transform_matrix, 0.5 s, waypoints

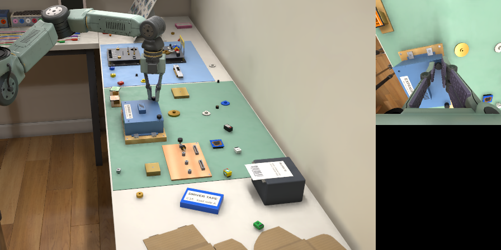R 732 111 871, 0 1 -100, 98 -20 0, 13. Base. Camera 542 -1400 1578, 18 86 -48, 98 -19 2
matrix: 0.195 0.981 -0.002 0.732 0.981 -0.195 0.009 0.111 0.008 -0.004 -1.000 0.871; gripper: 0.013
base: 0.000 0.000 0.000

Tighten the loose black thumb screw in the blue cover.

matrix: 0.963 0.268 0.003 0.732 0.268 -0.963 0.007 0.110 0.005 -0.006 -1.000 0.872; gripper: 0.008
